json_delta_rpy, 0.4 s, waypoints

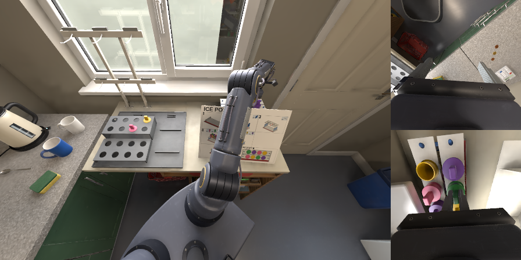R 236 -749 138, 0 0 -100, -70 71 0, 12. L 344 463 322, 0 0 -100, 0 100 0, 110. Base. Head -45 53. Camera 25 -54 689, 43 -43 -80, -70 -71 0

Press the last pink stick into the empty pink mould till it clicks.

{"right": {"position": {"x": 0.4, "y": 0.2, "z": 6.1}, "rotation": {"roll": 0.0, "pitch": 0.0, "yaw": 0.1}, "grip": 0.25}, "left": {"position": {"x": -0.1, "y": 0.1, "z": -0.2}, "rotation": {"roll": -0.1, "pitch": 0.0, "yaw": 0.0}}, "base": {"forward": -0.2, "left": -0.2, "turn_left": 0.0}, "head": {"pan": 0.1, "tilt": 0.0}}
